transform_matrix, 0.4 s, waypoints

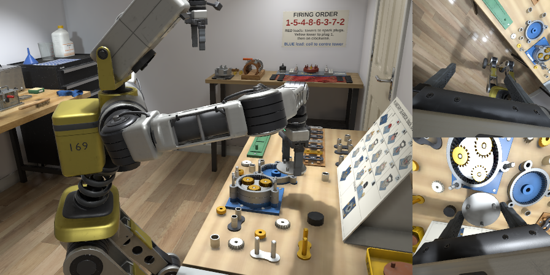R 498 -121 932, 1 0 -100, 11 99 0, 83. L 339 340 1229, 0 0 -100, 0 -100 0, 110. Base. Camera 54 -972 1366, 21 91 -35, 97 -24 -3
right matrix: -0.994 0.108 0.007 0.498 0.108 0.994 0.000 -0.121 -0.007 0.001 -1.000 0.932; gripper: 0.083
left matrix: 1.000 0.002 0.001 0.339 0.002 -1.000 -0.001 0.340 0.001 0.001 -1.000 1.229; gripper: 0.110
base: 0.000 0.000 0.000

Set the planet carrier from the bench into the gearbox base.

right matrix: -0.998 0.058 0.001 0.426 0.058 0.998 0.004 -0.107 -0.001 0.004 -1.000 0.959; gripper: 0.072
left matrix: 1.000 0.002 0.001 0.339 0.002 -1.000 0.000 0.340 0.001 0.000 -1.000 1.229
